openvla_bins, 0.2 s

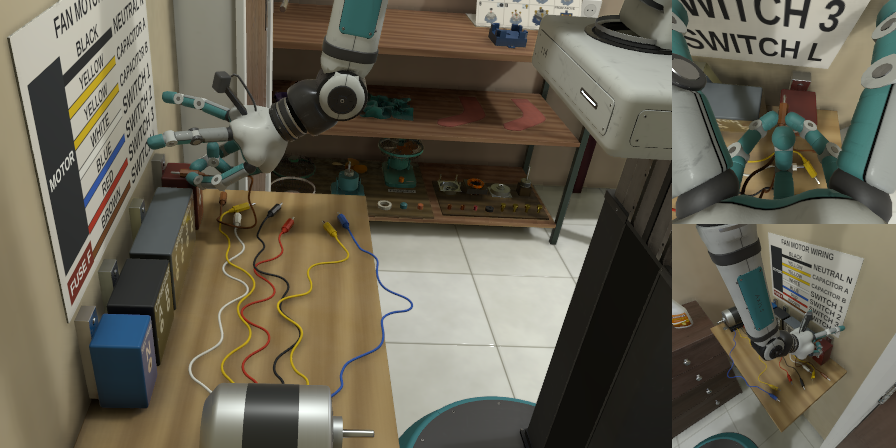R -210 -78 951, -87 44 25, 36 19 91, 83, tips 0 -119 127, 112 -36 129, 8 4 140, 12 -17 93, -11 -8 144. Base. Camera 556, 7 -84 -53

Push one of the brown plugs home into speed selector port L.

128 127 128 119 127 127 128 128 128 128 128 128 128 129 129 129 128 128 128 127 127 129 128 128 128
